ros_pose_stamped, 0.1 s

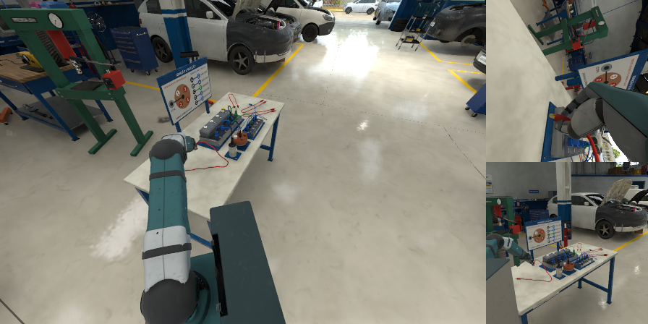R 33 -790 925, -37 -40 -84, 46 -86 21, 3, tips 17 33 124, 16 58 126, 7 45 62. Base. Head -103 45. Camera -78 93 1628, -16 -69 -71, -98 22 0
pose: {position: {x: 0.0331, y: -0.7898, z: 0.9247}, orientation: {x: 0.936, y: 0.205, z: -0.235, w: 0.164}}
gripper: {position: 0.0033}
thumb: {thumb_x: 0.0168, thumb_y: 0.0334, thumb_z: 0.1240}
index: {index_x: 0.0160, index_y: 0.0584, index_z: 0.1256}
middle: {middle_x: 0.0067, middle_y: 0.0451, middle_z: 0.0625}
base: {forward: 0.0000, left: 0.0000, turn_left: 0.000}
head: {pan: -1.793, tilt: 0.788}

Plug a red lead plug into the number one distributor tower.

pose: {position: {x: 0.0306, y: -0.7837, z: 0.9276}, orientation: {x: 0.902, y: 0.273, z: -0.299, w: 0.150}}
gripper: {position: 0.0003}
thumb: {thumb_x: 0.0169, thumb_y: 0.0469, thumb_z: 0.1194}
index: {index_x: 0.0180, index_y: 0.0462, index_z: 0.1212}
middle: {middle_x: 0.0066, middle_y: 0.0451, middle_z: 0.0624}
